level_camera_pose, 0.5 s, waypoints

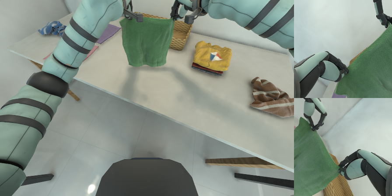R 112 205 497, -21 88 43, -39 -48 79, 0, tips 13 40 102, 18 48 106, 4 39 101. L -70 203 496, 4 88 48, -9 48 -87, 0, tips 11 -43 100, 18 -41 103, 2 -47 105. Base. Head 0 45. Camera 467, 0 86 51, 100 0 0
R528551374479588543461452579000t500500500i500500500m500500500 L483551374504588548491548413000t500500500i500500500m500500500 B500500500 E500500

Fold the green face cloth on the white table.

R528552374480588543461452579000t504523486i497477488m500498499 L482551374504588548491548413000t506480488i498515491m502512494 E501500
